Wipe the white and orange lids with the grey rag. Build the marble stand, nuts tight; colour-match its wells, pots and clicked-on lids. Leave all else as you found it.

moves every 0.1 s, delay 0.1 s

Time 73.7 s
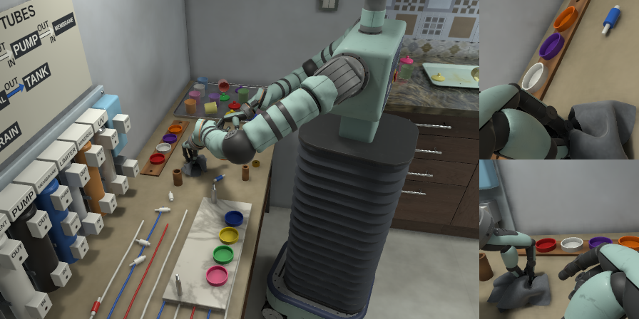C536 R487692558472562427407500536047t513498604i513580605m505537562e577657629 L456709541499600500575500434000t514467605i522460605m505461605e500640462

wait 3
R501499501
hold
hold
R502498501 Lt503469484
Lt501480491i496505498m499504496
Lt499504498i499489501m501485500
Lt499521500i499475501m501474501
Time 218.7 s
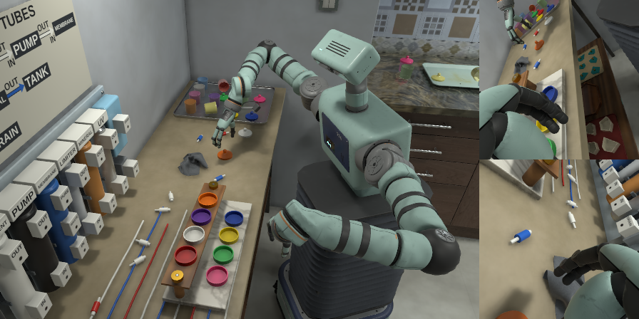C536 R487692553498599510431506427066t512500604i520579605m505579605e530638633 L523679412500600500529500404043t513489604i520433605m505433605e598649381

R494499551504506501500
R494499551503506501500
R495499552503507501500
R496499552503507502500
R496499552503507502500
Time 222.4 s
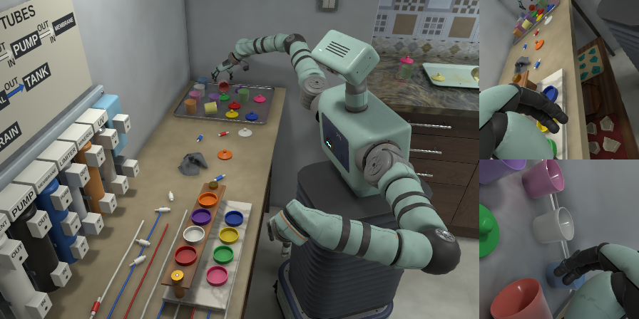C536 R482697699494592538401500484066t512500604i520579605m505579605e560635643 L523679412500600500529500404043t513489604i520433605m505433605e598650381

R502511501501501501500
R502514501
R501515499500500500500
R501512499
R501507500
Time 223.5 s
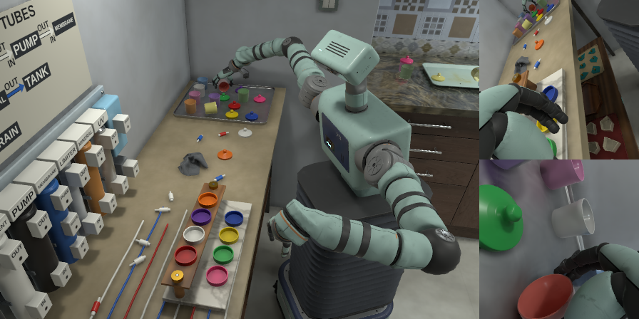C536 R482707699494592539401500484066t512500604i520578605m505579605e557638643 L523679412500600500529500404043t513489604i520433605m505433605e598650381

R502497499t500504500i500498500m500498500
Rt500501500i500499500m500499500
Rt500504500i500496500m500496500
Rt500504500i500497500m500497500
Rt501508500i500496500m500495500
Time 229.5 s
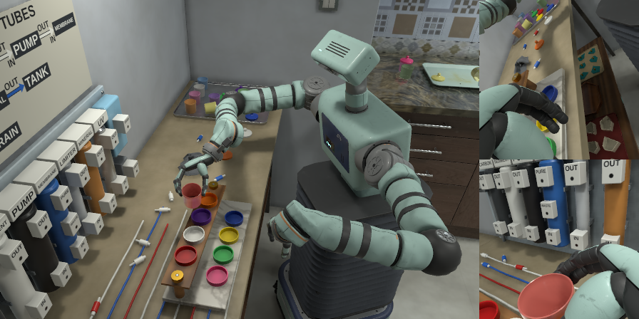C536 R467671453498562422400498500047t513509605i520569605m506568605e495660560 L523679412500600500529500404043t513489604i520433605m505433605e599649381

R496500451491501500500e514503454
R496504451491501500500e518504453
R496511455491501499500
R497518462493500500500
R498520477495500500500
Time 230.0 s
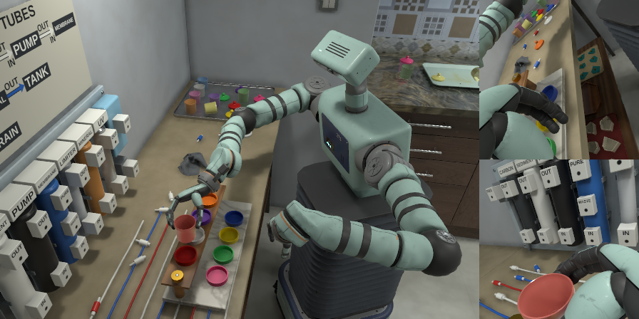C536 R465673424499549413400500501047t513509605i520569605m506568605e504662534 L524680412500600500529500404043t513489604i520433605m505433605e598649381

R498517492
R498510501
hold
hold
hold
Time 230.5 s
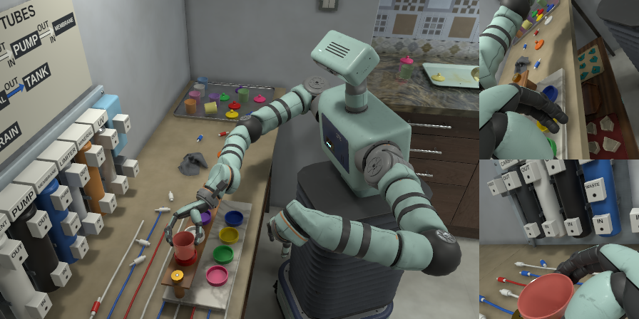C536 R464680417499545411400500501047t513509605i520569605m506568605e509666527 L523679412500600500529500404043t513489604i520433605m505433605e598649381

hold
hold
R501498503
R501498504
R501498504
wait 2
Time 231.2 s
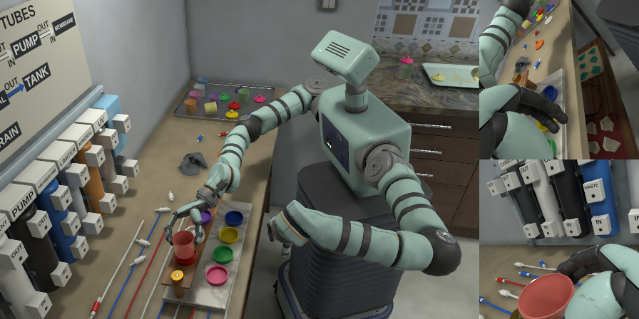C536 R464680418499545411400500501047t513509605i520569605m506568605e508666528 L523679412500600500529500404043t513489604i520433605m505433605e598649381

hold
R502501501501500501500
R502505501502500501500
R502507502502500501500
R502508502
R502506502
R501503502
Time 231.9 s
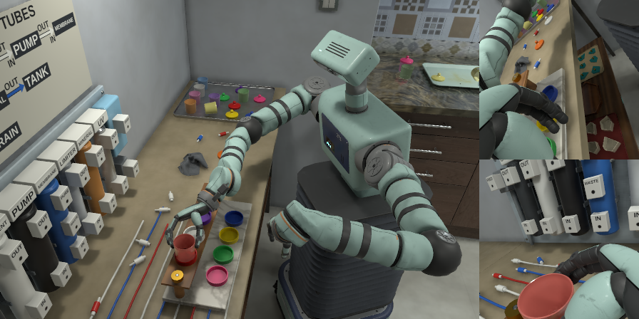C536 R465683418498548412400499501047t513509605i520569605m506568605e509667528 L523679412500600500529500404043t513489604i520433605m505433605e598649381

R501501502
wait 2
Rt499510499i499495500m500496499
Rt500503500i500498500m500499500
R501498501t500499500i500501500m500501500
Rt500499500i500501500m500501500
Rt500498500i500502500m500502500
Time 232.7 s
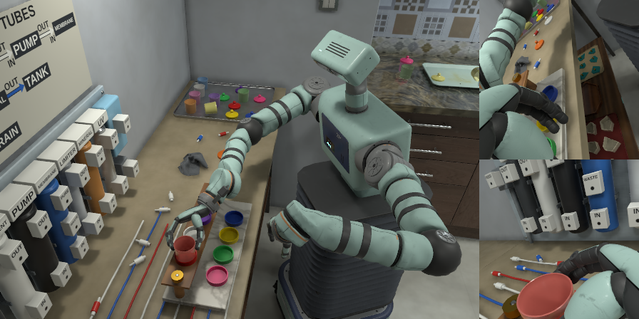C536 R465685418498548412400499501049t514508605i521570605m506569605e509668528 L523679412500600500529500404043t513489604i520433605m505433605e598649381

Rt500498500i500502500m500503500
Rt500494500i500505500m500506500
Rt499490500i500510500m500511500
Rt499490500i500510500m500511500
hold
hold
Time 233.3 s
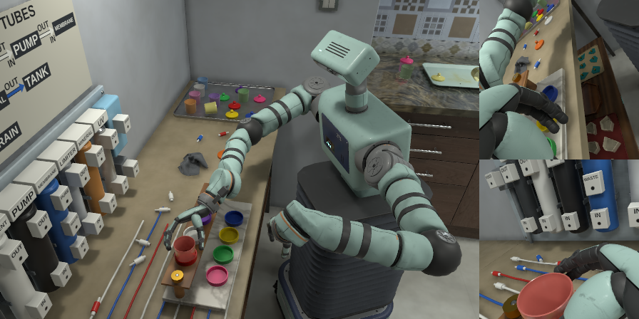C536 R465685418498548412400499501072t513497605i521581605m506582605e509668527 L523679412500600500529500404043t513489604i520433605m505433605e598649381

Ri499501500
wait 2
R501496502
R501488502e499491499
R501480503e498487500
R502476508501500500500e495488505
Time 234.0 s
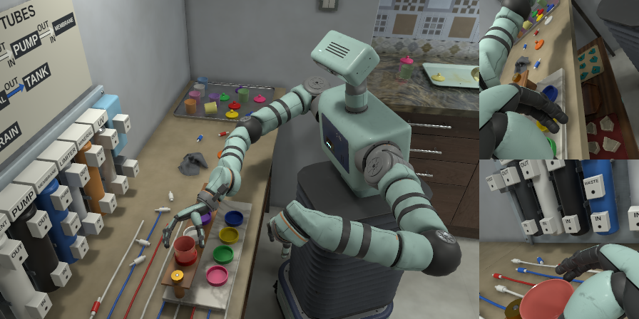C536 R464682418498548412400499501075t513495605i520583605m506583605e509667528 L523679412500600500529500404043t513489604i520433605m505433605e598649381

R501476516502500499500e491490512
R499483530503500499500e484495525
R498491542505501499500e481499537
R498498549506501498500e482502542
R498501552506500498500e484501545
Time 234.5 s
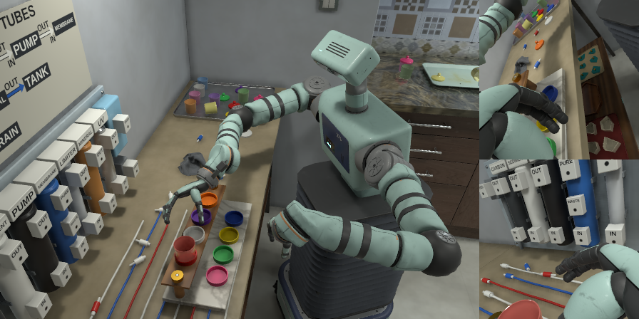C536 R464674432498553415400500503075t513495605i520583605m506583605e502663539 L523680412500600500529500404043t513489604i520433605m505433605e598649381

R498501553506500499500e487499546
R498502554507501498500e491498545
R497502554507501498500e494496544
R497502553507500498500e497495544
R497503553507501498500e499494543
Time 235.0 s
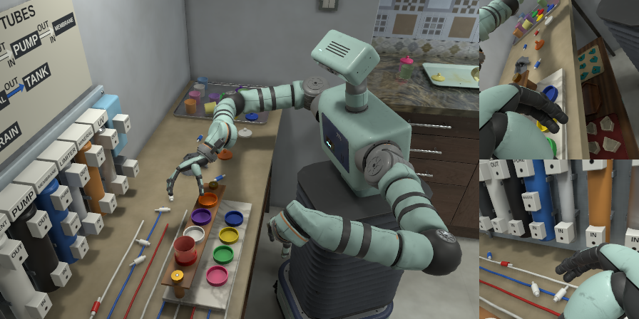C536 R462676462498563422400502504075t513495605i520583605m506583605e495662565 L523679412500600500529500404043t513489604i520433605m505433605e599649381

R497502553507501498500
R497503553507501498500
R497502554507501498500
R498502554507501498500
R498502553507501499500
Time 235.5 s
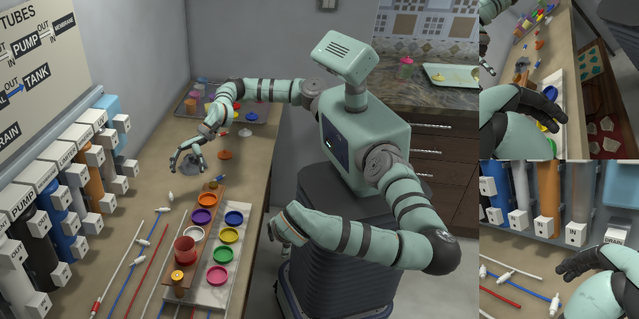C536 R460678491498572431400504507075t513495605i520583605m506583605e497658590 L523679412500600500529500404043t513489604i520433605m505433605e599649381

R497502553507501499500
R497503553507501498500
R497503553507501498500e521486536
R497502553507501499500
R497501553507501499500
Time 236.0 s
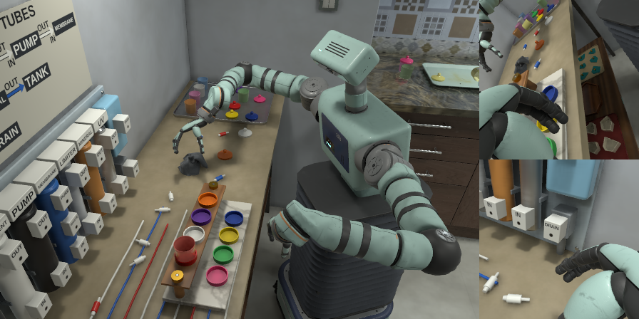C536 R458680517499580440401505509075t513495605i520583605m506583605e507652612 L523679412500600500529500404043t513489604i520433605m505433605e599649381

R497502553507502498500
R497503552507502498500
R497502552507501499500
R497502552507501499500
R498502552507502499500
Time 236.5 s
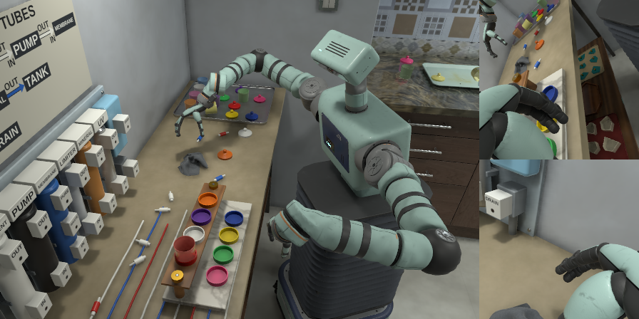C536 R456683549499587451401506513075t513495605i520583605m506583605e522646628 L523679412500600500529500404043t513489604i520433605m505433605e598649381

R498502552507502499500
R497502551506501499500
R497502552506502499500
R498502552507502499500
R498502551507502499500
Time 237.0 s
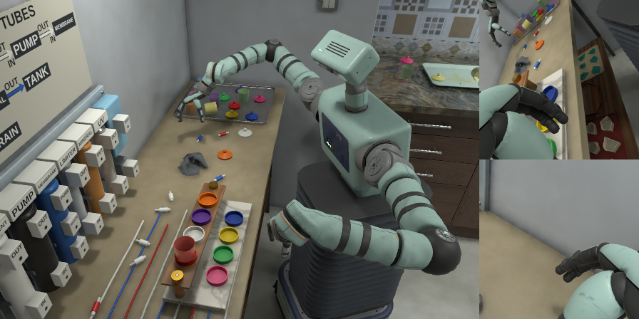C536 R454685579499593462402506517075t513495605i520583605m506583605e536639636 L523679412500600500529500404043t513489604i520433605m505433605e598649381

R497502552507502500500
R497502552507501500500
R498502552507501499500
R498503552507502499500
R498503551507502500500
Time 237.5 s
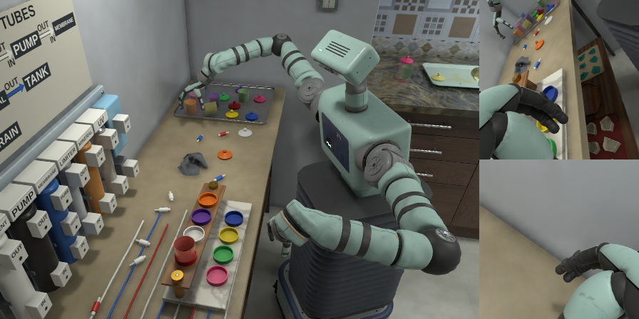C536 R452687605500596473402505520075t513495605i520583605m506583605e545634639 L523679412500600500529500404043t513489604i520433605m505433605e598649381

R498502551508502500500
R497502551507502500500
R497502551507502500500
R498502551507502500500
R498503551507502499500
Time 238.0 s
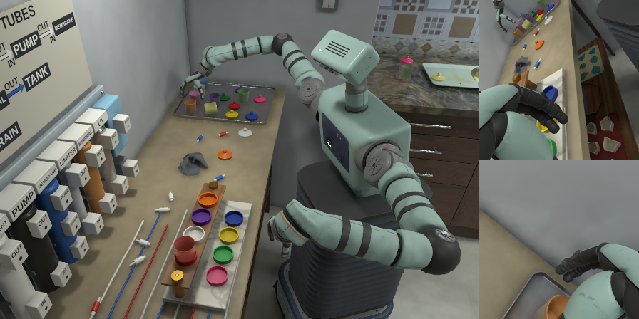C536 R450689637499599487403503524075t513495605i520583605m506583605e546633639 L523679412500600500529500404043t513489604i520433605m505433605e598649381

R498503551507502500500
R498506549507502500500
R498509544507501500500
R499512531505501500500
R500512517503501500500
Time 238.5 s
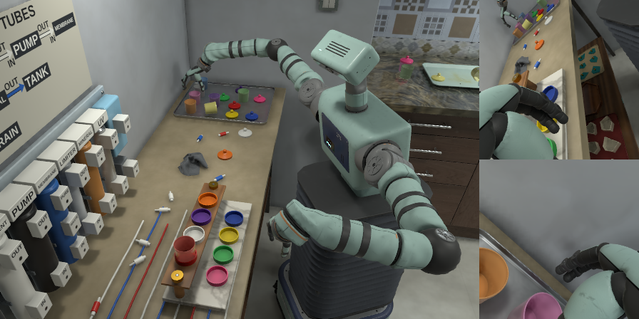C536 R448693662500600497404501526075t513495605i520583605m506583605e542639639 L523679412500600500529500404043t513489604i520433605m505433605e598649381

R500507507
R501501501
hold
hold
hold
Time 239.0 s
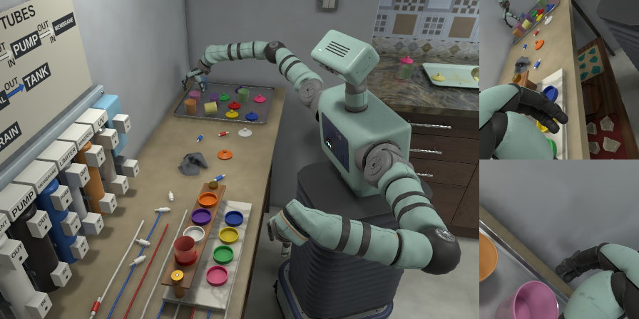C536 R448696666500600500404500527075t513495605i520583605m506583605e540641639 L523679412500600500529500404043t513489604i520433605m505433605e598649381

hold
R501498499
R501498497
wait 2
R501503499i500499500m500499500
R502507499t500506500i500493500m500493500
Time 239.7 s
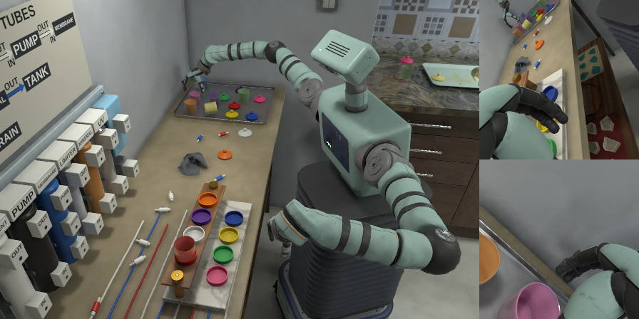C536 R448696666500600500404500527075t513495605i520583605m506583605e540641639 L523679412500600500529500404043t513489604i520433605m505433605e598649381

R502510500t500511500i500488500m500488500
R501510500i500488500m500488500
R501508500t500509499i500495500m500495500
R501505500t500502499i500495500m500495500
Rt500503500
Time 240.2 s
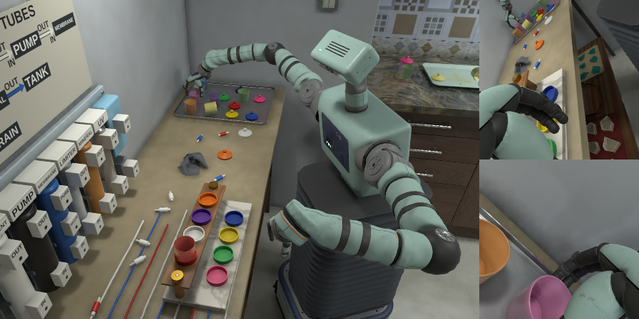C536 R448702666500600500404500527053t513505605i520571605m506572605e539643639 L523679412500600500529500404043t513489604i520433605m505433605e598649381

Ri500498500m500498500
Rt500507500i500498500m500498500
Rt500511499i500496499m500496499
Rt500511499i500495500
Rt501511499i500493500m499493499
hold
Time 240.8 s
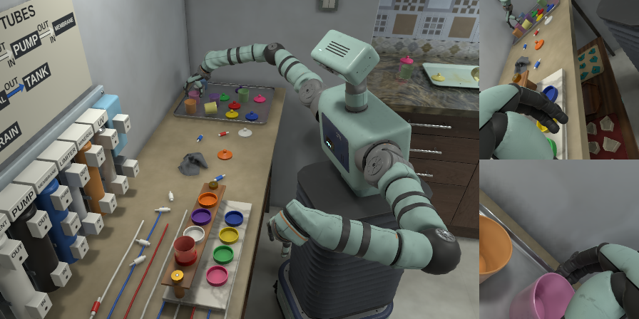C536 R448703666500600500404500527047t513510604i520569605m506569605e539643639 L523679412500600500529500404043t513489604i520433605m505433605e598649381

R502498499t501511499
Rm500494499
hold
R501497500t500510499m500495499
R501491500i499495499
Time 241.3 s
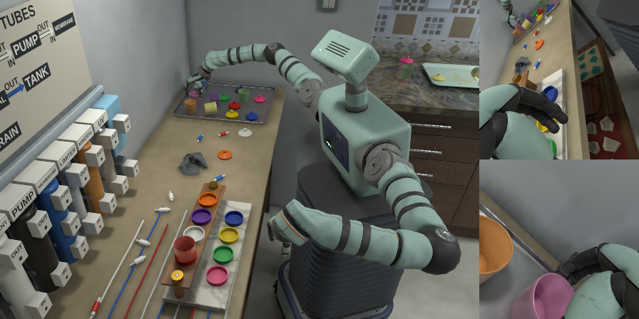C536 R448703666500600500404500527046t513510604i520568606m505568605e539643639 L523679412500600500529500404043t513489604i520433605m505433605e598649381

R501483500
R501473499t500509499
R502466499
R502463500
R501463500
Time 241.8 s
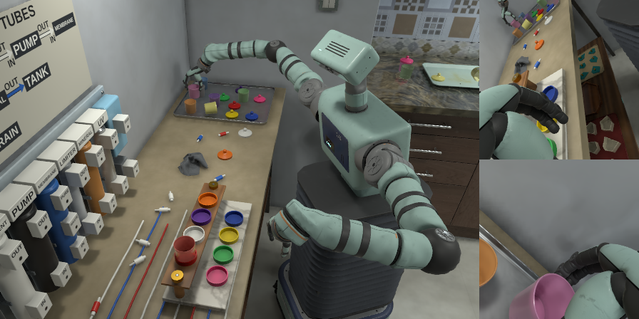C536 R448694666500600500404500527046t513509604i520568605m505568605e541640639 L523679412500600500529500404043t513489604i520433605m505433605e598649381

R501470500
R501480500
R501489500
hold
hold
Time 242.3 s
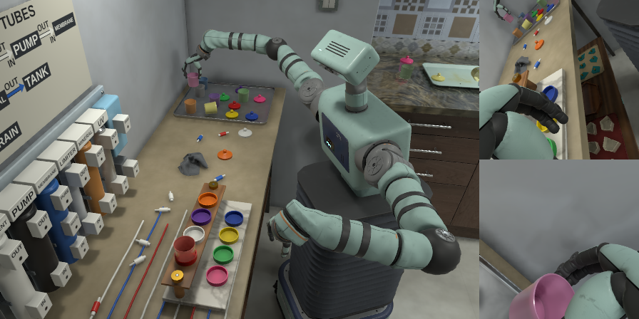C536 R448679666500600500404500527046t513509604i520568605m505568605e541638638 L523679412500600500529500404043t513489604i520433605m505433605e598649381

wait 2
B502504500
Ri500496500m500496500 B507515500
B513529500
B518539500
B520542500
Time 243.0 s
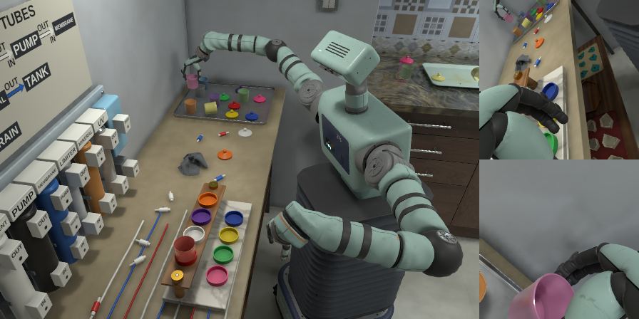C536 R447681661500600499404500527047t513509604i520568605m505569605e539638631 L522678407499600499529499404043t513489604i520433605m505433605e597650374

Rt500508500 B518537500
B512526500
B505511500
hold
Rt501510499i499495500
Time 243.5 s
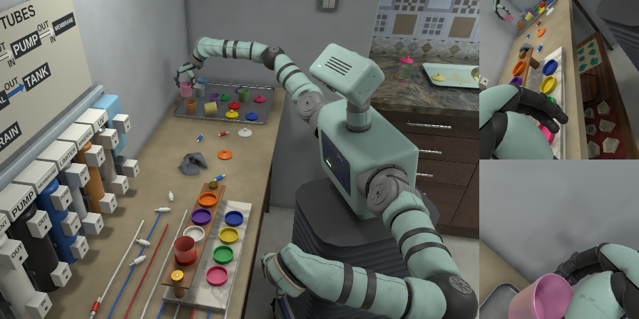C536 R443678638500600501404500527047t513509605i520568605m505568606e536638613 L518681385500600501529501404043t513489604i520433605m505433605e594649356

Rt501511499
Rm500495499
hold
hold
hold
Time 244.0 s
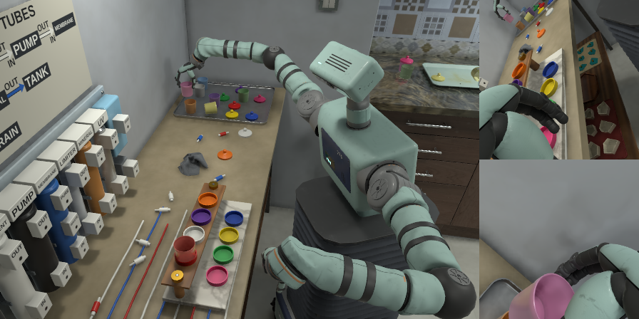C536 R443679641500600500404500527046t513509605i519568606m505568606e536638614 L518680388500600500529500404043t513489604i520433605m505433605e594650357

Rt500509499
hold
R501497498
R502491492500499500500
R504486485500498500500
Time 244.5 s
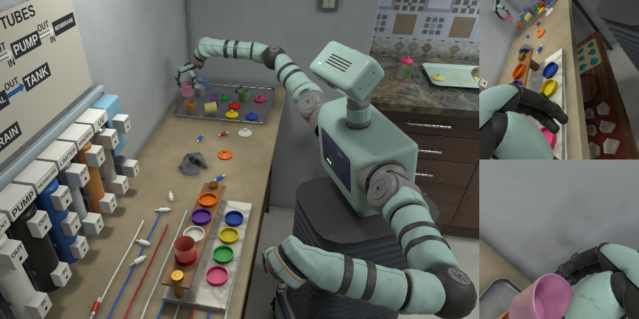C536 R443679641500600500404500527046t513509604i519568606m505568605e536638614 L519679388500600500529500404043t513489604i520433605m505433605e594649357

R507486470500495500500
R509489457500493500500
R510493450500492500500
R511496447500491500500
R511497446499491500500i500496499m501496499
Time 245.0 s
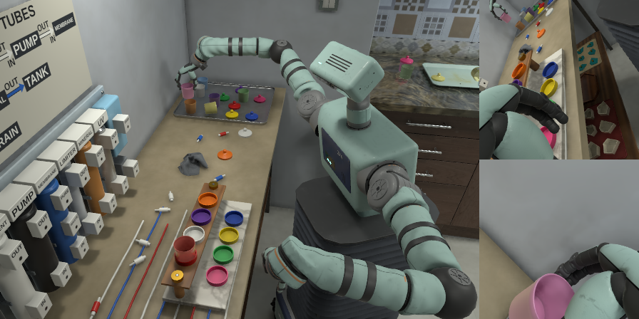C536 R447674623500600501402500518046t513509604i519568606m505568605e543631614 L519679388500600500529500404043t513489604i520433605m505433605e594649357

R510497447499491500500
R510498447499491500500
R510498447499491500500t500509500
R510497446499491500500
R510497446499490500500
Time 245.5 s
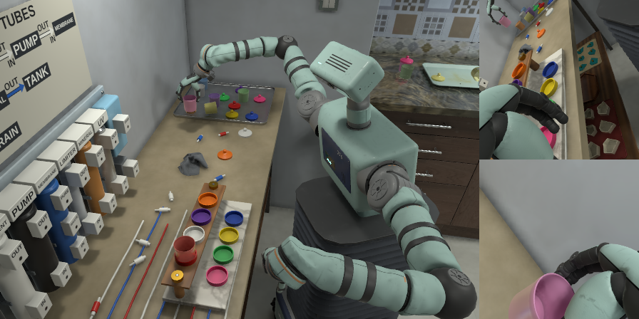C536 R452674594500600501400500501047t513509604i520568605m506568605e547628614 L519679388500600500529500404043t513489604i520433605m505433605e594649357

R510498447499491500500
R510498447499491500500t501511499i499495500
R511498447499491500500t501512499i499494500m499495499
R510497448499491500500
R510497447499491499500t501511499e469518492
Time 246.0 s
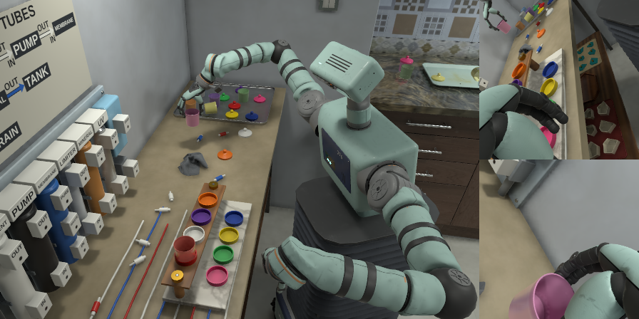C536 R457673564500600501401500484046t513509605i520568605m506568605e539632613 L519679388500600500529500404043t513489604i520433605m505433605e594649357

R510498447500491500500
R510498448500491500500
R510498448499491500500
R510498448499491500500
R511498448499491500500
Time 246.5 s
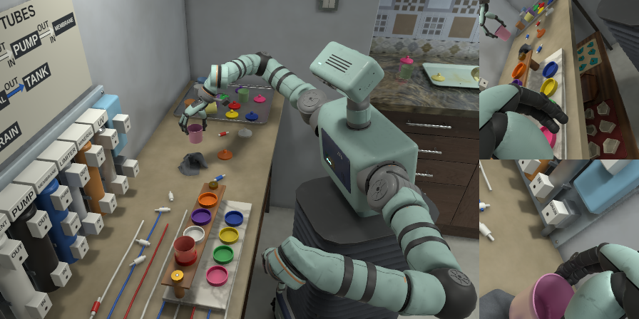C536 R462673535500600500405500468046t513509605i520568605m505568605e521642606 L519679388500600500529500404043t513489604i520433605m505433605e594649357

R511498448500491500500
R510498448500491500500
R510498448499492500500
R510498448499492500500
R510497449499491500500
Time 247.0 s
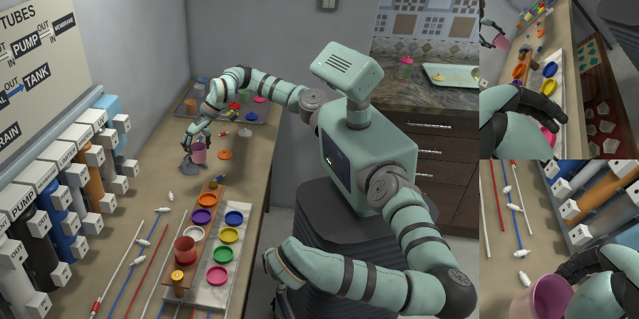C536 R467672505500600501412500452046t513509605i519568605m505568605e503646588 L519679388500600500529500404043t513489604i520433605m505433605e594649357

R511497449499491500500
R511498449499491500500
R510498449499491500500
R510498449499491501500
R510498449499491501500
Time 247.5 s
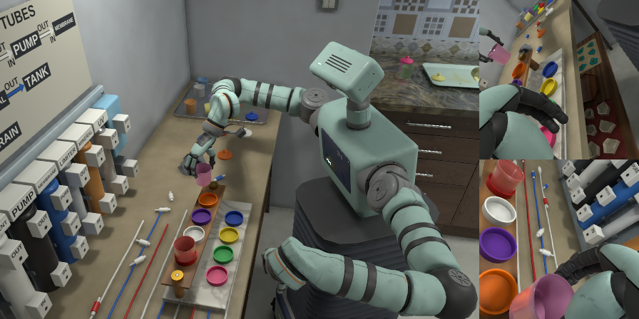C536 R472672479501600500420501439046t513509605i519568605m505568605e492647563 L519679388500600500529500404043t513489604i520433605m505433605e594649357

R509498449499492500500e496506451
R509498449499492500500e499507451
R510498450499491500500e503506452
R509500450499491500500
R509502450499491501500
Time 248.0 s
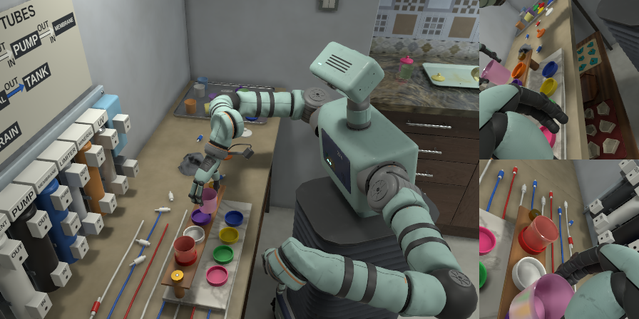C536 R478672447501600501433501426046t513509605i519568605m505568605e491648536 L519680387500600500529500404043t513489604i520433605m505433605e594649357

R509507450499492501500
R509514452498492500500
R508522457498493500500
R505531467498494501500
R503537477499496501500
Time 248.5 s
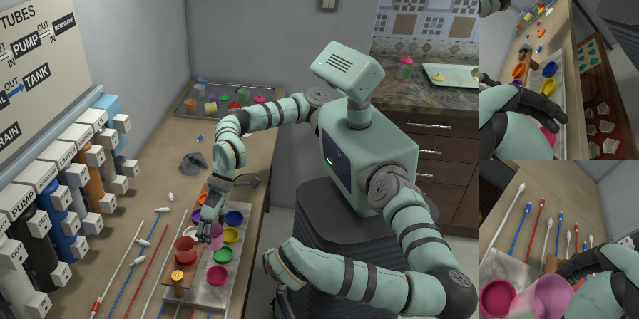C536 R483679419501600501445501416046t513509605i519568605m505568605e499652511 L519680387500600500529500404043t513489604i520433605m505433605e594649357

R502532489499498500500
R500522497
R500511501
R500503502
hold
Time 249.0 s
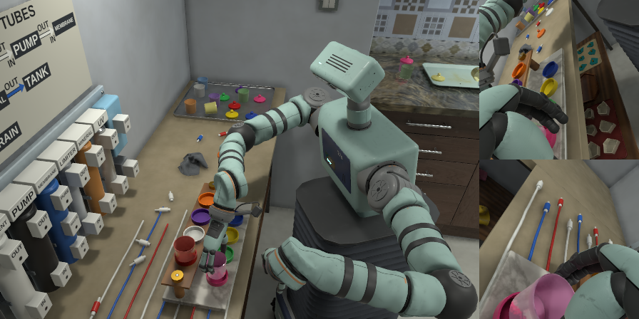C536 R484693412500600500449501414046t513509605i519568605m505568605e502660505 L519679388500600500529500404043t513489604i520433605m505433605e594649357

hold
hold
hold
R500498503
R500498504
Rt500510499i499495500
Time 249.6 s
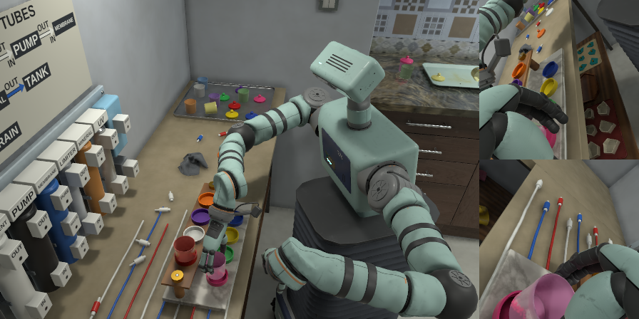C536 R484694412500600500449500414046t513509605i519568605m505568605e502660506 L519679388500600500529500404043t513489604i520433605m505433605e594649357

hold
hold
R503502501
R504506502t500511499i500494499m501495499
R503508502
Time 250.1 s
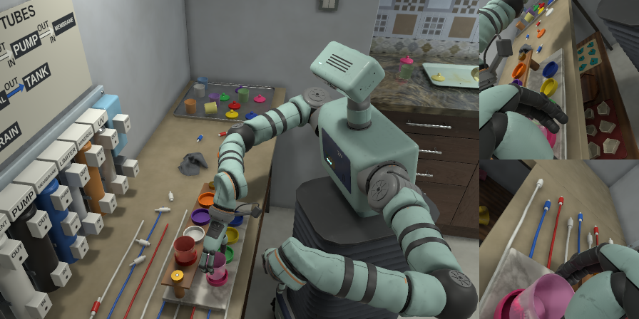C536 R484695412500600500448500414046t513509605i519568606m505568605e502661506 L519679388500600500529500404043t513489604i520433605m505433605e594649357

R501509502
R501507501
R501504501
hold
R501499502t500510499i499495500m500496500
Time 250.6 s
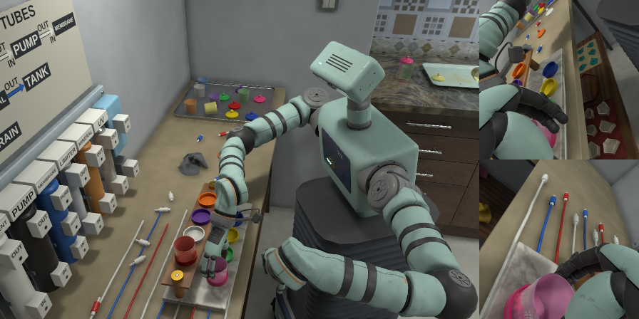C536 R485699412500600500448500414046t513509605i520568605m506568605e502664506 L519679388500600500529500404043t513489604i520433605m505433605e594649357

hold
Rt501509499
Rt501507500i499496500m500497500
Rt500502500i500499500m500499500
Rt500499500i500501500m500501500
Rt500499500i500501500
Rt500498500i500502500m500502500
Rt500498500i500503500m500503500
Rt500495500i500506500m500506500
Rt500490500i500511500m500510500
Rt500490500i500511500m499511500
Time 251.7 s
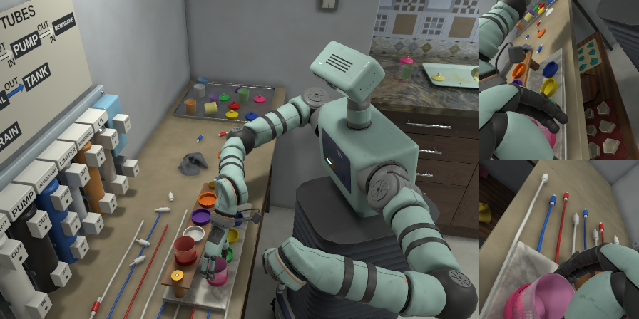C536 R485699412500600500448500414054t513506605i520572606m506573606e502664506 L519679388500600500529500404043t513489604i520433605m505433605e594649357

hold
hold
hold
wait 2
R501496501
R501488501
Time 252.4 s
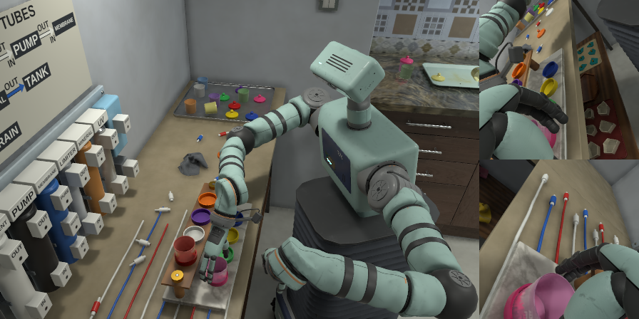C536 R485699412500600500449500414075t512496605i520583606m505583606e502664506 L519679388500600500529500404043t513489604i520433605m505433605e594649357

R501479502
R501471504
R501465506
R500463512500501500500
R498465520500503500500
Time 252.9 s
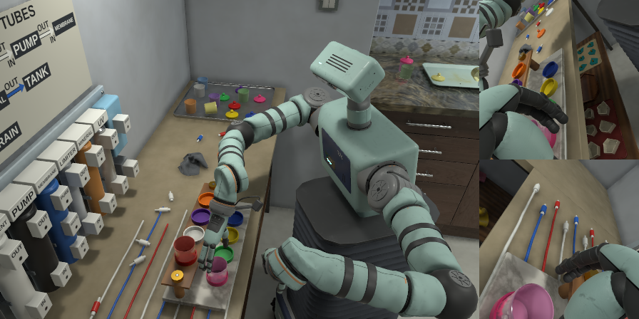C536 R485688413500600500448500414075t512496605i520583606m505584606e501657507 L519679388500600500529500404043t513489604i520433605m505433605e594649357

R497470530500504500500
R496477538500504500500
R495486545501505499500
R495492550501506499500
R495498552500506500500
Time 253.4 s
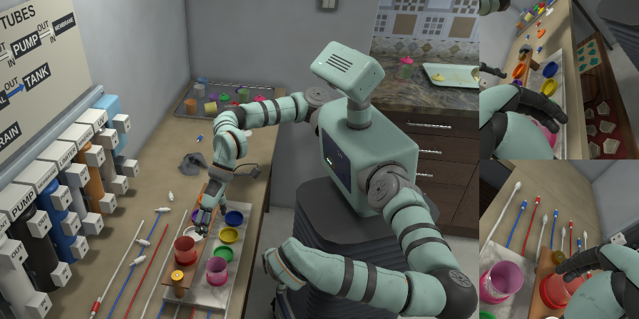C536 R482674430500600500442500418075t512496605i520583606m505584606e494651521 L519679388500600500529500404043t513489604i520433605m505433605e594649357

R495502553500506500500
R495503554501506499500
R495504554501507499500
R495504553501507499500
R495504553501506499500
